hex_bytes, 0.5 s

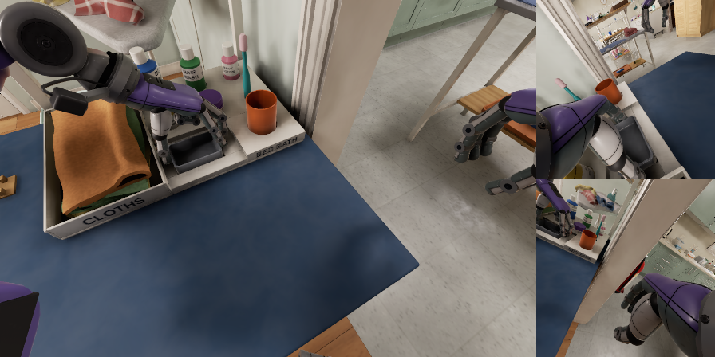R 264 233 173, 0 100 0, -22 0 98, 34, tips 15 22 124, 21 71 126, 4 71 125, -12 72 122. L -131 319 284, 6 99 -11, -89 0 -46, 87, tips 15 5 124, 23 -96 127, 6 -96 125, -10 -43 56. Base. Head 8 56. Camera 355, 0 83 56, 100 0 0

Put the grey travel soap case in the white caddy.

800800800800800800A5D8008008008008008008008008008008008008197FF74980080080014E80780C8067FE7F18018017EE800800800800800800800800800
